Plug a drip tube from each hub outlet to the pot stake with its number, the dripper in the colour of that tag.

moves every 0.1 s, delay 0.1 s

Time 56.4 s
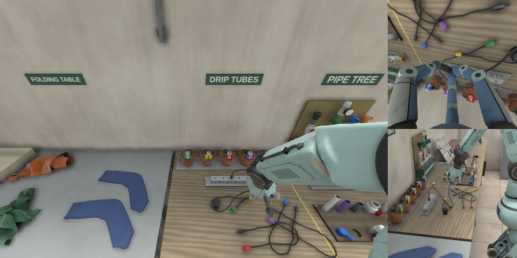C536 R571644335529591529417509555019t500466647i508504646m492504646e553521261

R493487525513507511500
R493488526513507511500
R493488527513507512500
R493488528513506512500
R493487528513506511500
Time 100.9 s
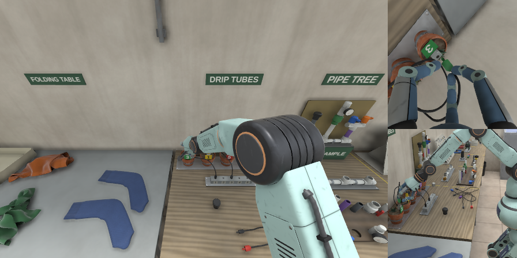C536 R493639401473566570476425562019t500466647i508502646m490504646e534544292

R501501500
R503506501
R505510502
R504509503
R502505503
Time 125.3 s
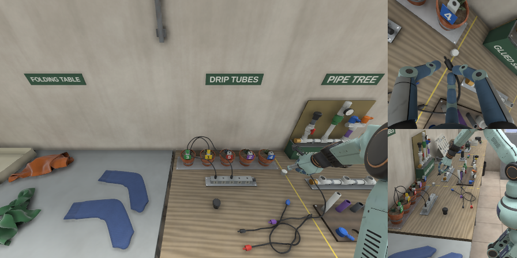C536 R632647372508587549598485509019t500466647i509503645m492502646e585541285

R493495506501497496500
R497498502
hold
R500500500
hold
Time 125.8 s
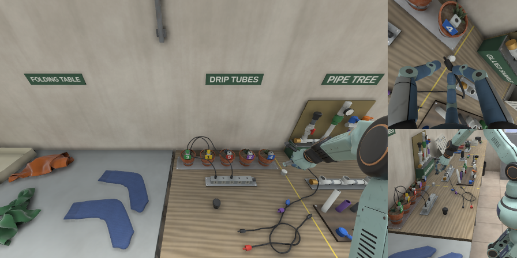C536 R630645375511585551597480513019t500466647i509503645m492502646e583540285

hold
hold
hold
hold
hold
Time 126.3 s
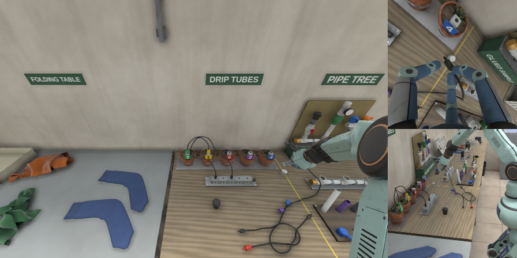C536 R630645375511585551597480513019t500466647i509503645m492502646e583540285

hold
hold
hold
hold
hold
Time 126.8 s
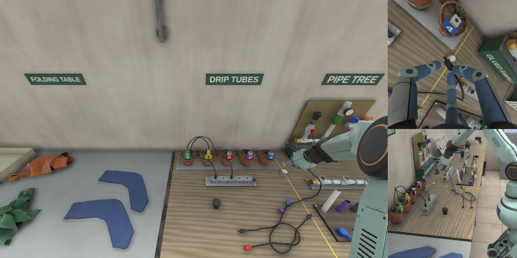C536 R630645375511585551597480513019t500466647i509503645m492502646e583540285

R493492501501497497500
R485483502502494493500
R477473503503492489500
R471468504504490487500
R468465504505489486500
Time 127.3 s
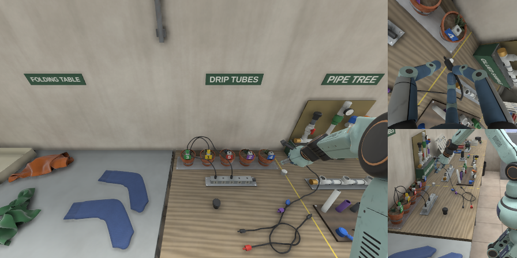C536 R623637376516582555592468521019t500466647i509503645m492502646e575534279

R467465504506489486500
R466468503506489487500
R466471503506489488500
R473480502504491491500
R483490501502494495500
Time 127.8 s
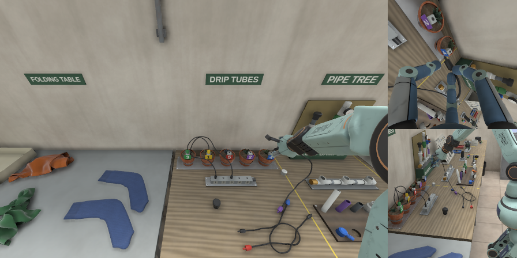C536 R605619378523570567576444533019t500466647i509503645m492502646e564525269

R488494501502496496500
R489494501502497497500
R488494501501496497500
R490495500501497498500
hold
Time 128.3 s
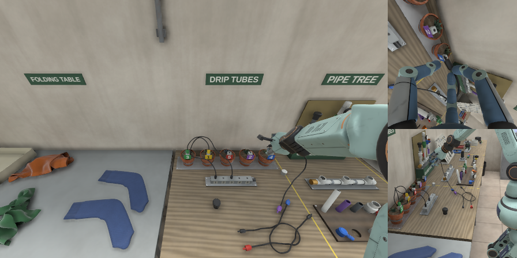C536 R598616378523567571569438537019t500466647i509503645m492502646e562524266

R498500500500499500500
hold
R500500500
hold
hold
hold
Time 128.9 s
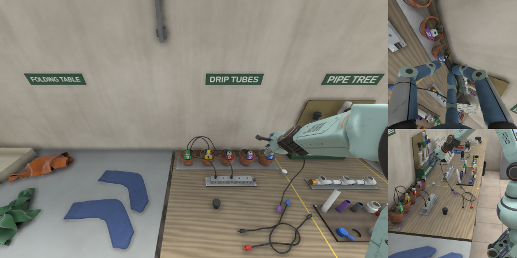C536 R597616378522567571569438537019t500466647i509503645m492502646e562523266

R481502499500494495500
R462503498501489491500
R454504497502487490500
R454505497502486490500
R455510497501485491500
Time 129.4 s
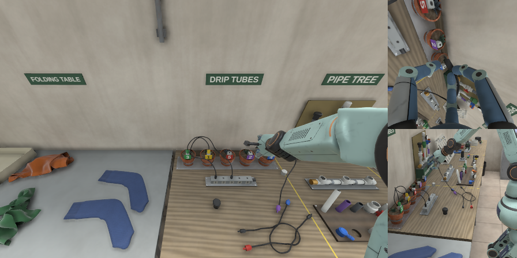C536 R582617377519563575554429546019t500466647i509503645m492502646e559522264

R456514496500485491500
R457520495499485491500
R460526494499485492500
R464530493499486492500
R469533492499486493500
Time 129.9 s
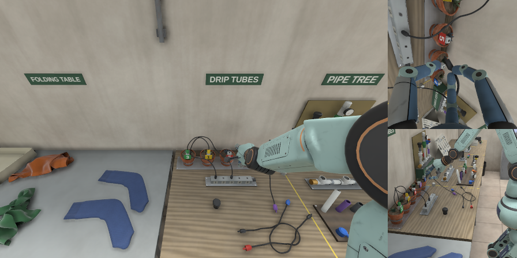C536 R559628375508561579527423557019t500466647i509503645m492502646e554524267

R474534492498487494500
R479534492498489495500
R486533492498491495500
R491533492498492496500
R495531493498493496500
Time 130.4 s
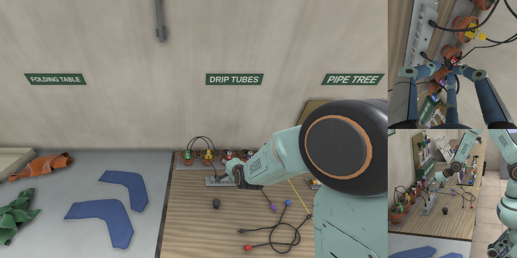C536 R546648370499564577504423564019t500466647i509503645m492502646e551531281

R498530493498494497500
R499528493498495498500
R499526494498497498500
R499517496499498499500
R499507498
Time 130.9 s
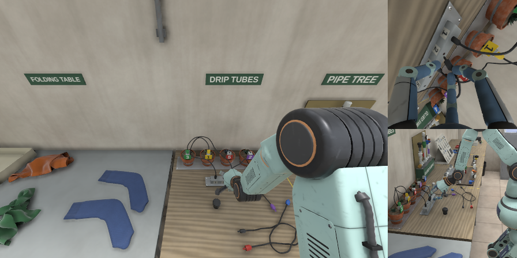C536 R545662367495566575496425566019t500466647i509503645m492502646e550539290

R500502499
hold
hold
R500501505
R501503509
